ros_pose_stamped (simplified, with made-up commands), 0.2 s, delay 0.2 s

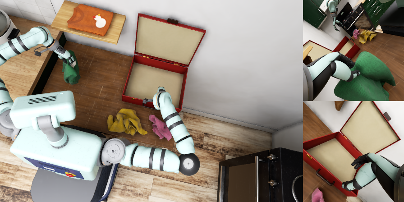R 426 -354 1043, -1 0 -100, 100 0 -1, 52, tips 12 7 105, 18 72 105, 3 72 105. L 495 188 1029, 0 0 -100, 0 100 0, 1, tips 16 -35 103, 19 -49 106, 4 -47 105. Base. Camera -40 -299 2036, 40 -2 -92, 23 -97 12
right_pose: {position: {x: 0.4255, y: -0.3536, z: 1.0431}, orientation: {x: -0.707, y: -0.707, z: 0.004, w: 0.003}}
right_gripper: {position: 0.0524}
right_thumb: {thumb_x: 0.0125, thumb_y: 0.0069, thumb_z: 0.1046}
right_index: {index_x: 0.0180, index_y: 0.0721, index_z: 0.1053}
right_middle: {middle_x: 0.0030, middle_y: 0.0718, middle_z: 0.1054}
left_pose: {position: {x: 0.4946, y: 0.1881, z: 1.0293}, orientation: {x: 0.000, y: 1.000, z: -0.001, w: 0.000}}
left_gripper: {position: 0.0008}
left_thumb: {thumb_x: 0.0164, thumb_y: -0.0349, thumb_z: 0.1029}
left_index: {index_x: 0.0187, index_y: -0.0492, index_z: 0.1057}
left_middle: {middle_x: 0.0041, middle_y: -0.0474, middle_z: 0.1048}
base: {forward: 0.0000, left: 0.0000, turn_left: 0.000}

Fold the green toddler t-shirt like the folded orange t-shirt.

right_pose: {position: {x: 0.4256, y: -0.3538, z: 1.0430}, orientation: {x: -0.707, y: -0.707, z: 0.003, w: 0.003}}
right_gripper: {position: 0.0528}
right_thumb: {thumb_x: 0.0126, thumb_y: 0.0075, thumb_z: 0.1045}
right_index: {index_x: 0.0180, index_y: 0.0723, index_z: 0.1053}
right_middle: {middle_x: 0.0030, middle_y: 0.0720, middle_z: 0.1055}
left_pose: {position: {x: 0.4947, y: 0.1882, z: 1.0293}, orientation: {x: 0.000, y: 1.000, z: -0.001, w: 0.000}}
left_gripper: {position: 0.0000}
left_thumb: {thumb_x: 0.0168, thumb_y: -0.0599, thumb_z: 0.0890}
left_index: {index_x: 0.0159, index_y: -0.0287, index_z: 0.0964}
left_middle: {middle_x: 0.0042, middle_y: -0.0380, middle_z: 0.0999}
base: {forward: -0.0001, left: 0.0000, turn_left: 0.000}
